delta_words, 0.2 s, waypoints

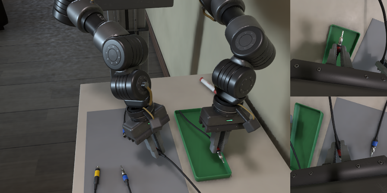R 32 574 470, 32 93 -18, -75 13 -65, 12. L 192 563 474, -4 99 -14, -98 -7 -20, 11. Camera 634, 0 63 77, 100 0 0

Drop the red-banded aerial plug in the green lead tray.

R right 1 down 24 tipaway 0 close 12 L down 29 away 2 tipaway 0 close 11
